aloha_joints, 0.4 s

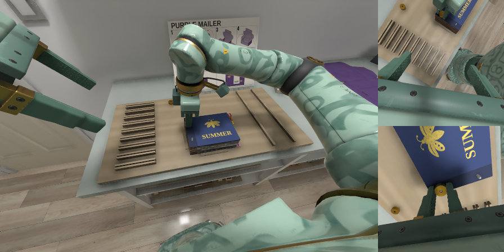R joints 98 36 -73 116 -136 127 143, 465 -125 86, 2 3 -100, -95 32 -1, 21. L joints 139 44 -89 119 149 -84 23, 415 68 266, 8 -46 -88, -99 -17 0, 110. Torso joints 196. Base. Head -21 51. Camera 203 -27 402, 58 -22 -78, -36 -93 0
[2.427, 0.760, -1.549, 2.079, 2.596, -1.471, 0.396, 1.00, 1.707, 0.624, -1.281, 2.028, -2.373, 2.223, 2.495, 0.20, 0.196, 0.000, 0.000, 0.000, -0.366, 0.894]

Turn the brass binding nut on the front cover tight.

[2.427, 0.759, -1.549, 2.079, 2.596, -1.471, 0.396, 1.00, 1.717, 0.624, -1.294, 2.024, -2.360, 2.214, 2.436, 0.30, 0.196, 0.000, 0.000, 0.000, -0.365, 0.894]
